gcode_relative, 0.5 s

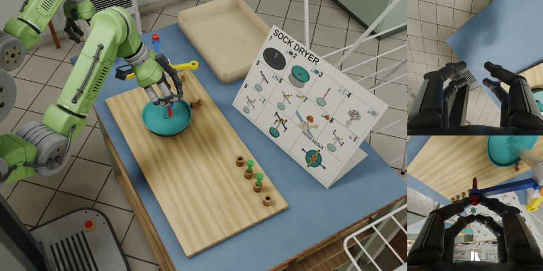R 482 -103 273, 42 -25 -87, 52 86 1, 13, tips 18 -15 146, 18 14 146, -18 7 143, -18 -7 144. L 383 374 155, 0 0 -100, 82 -58 0, 31, tips 19 24 147, 18 -24 147, -18 -24 147, -18 24 147. Base. Camera 190 -810 1108, 29 53 -80, 88 -47 0

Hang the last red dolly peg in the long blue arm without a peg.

T1 G91 G1 X4.0 Y-5.5 Z26.3 A0.0 B0.0 C0.2 S25.0
T1 M100 (thumb) 0.0 -10.2 1.4
T1 M100 (index) 0.0 10.8 1.2
T1 M100 (middle) 0.0 9.6 1.5
T1 M100 (ring) 0.0 -10.4 1.3
T2 G91 G1 X0.0 Y0.0 Z0.0 A0.0 B0.0 C0.0 S31.1
